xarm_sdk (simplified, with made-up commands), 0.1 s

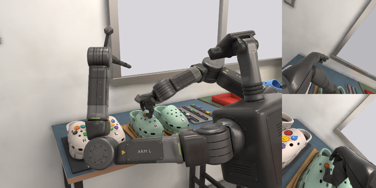R 527 122 123, 31 -14 -94, 92 -18 34, 14, tips 17 27 106, 17 67 108, 6 44 74, -10 40 66, -21 39 60. L 565 232 359, 21 -90 -38, -98 -21 -3, 96, tips 15 12 123, 21 -106 124, 4 -106 125, -13 -107 122, -28 -104 102. Base. Camera -279 761 509, 76 -58 -27, -61 -79 -3
right.set_servo_cartesian([527.3, 122.1, 122.7, 160.3, 4.1, 77.3])
right.set_gripper_position(120)
right.move_thumb(17.3, 26.9, 106.4)
right.move_index(17.2, 67.3, 107.7)
right.move_middle(6.2, 43.6, 73.9)
right.move_ring(-9.7, 40.4, 65.6)
right.move_little(-21.4, 39.3, 59.7)
left.set_servo_cartesian([564.9, 232.2, 358.5, -175.5, -67.5, -81.9])
left.set_gripper_position(850)
left.move_thumb(15.0, 12.0, 123.1)
left.move_index(21.1, -105.7, 124.2)
left.move_middle(4.0, -106.2, 125.3)
left.move_ring(-12.6, -106.9, 121.5)
left.move_little(-28.1, -104.4, 102.2)
base.move(0.0, 0.0, 0.0)

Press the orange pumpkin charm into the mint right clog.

right.set_servo_cartesian([527.7, 121.4, 122.5, 160.3, 4.1, 77.3])
right.set_gripper_position(119)
right.move_thumb(17.2, 27.0, 106.4)
right.move_index(17.2, 67.2, 107.6)
right.move_middle(6.2, 43.6, 73.4)
right.move_ring(-9.7, 40.6, 65.6)
right.move_little(-20.7, 38.9, 59.0)
left.set_servo_cartesian([565.0, 232.1, 358.5, -175.5, -67.5, -81.9])
base.move(0.1, 0.2, 0.0)
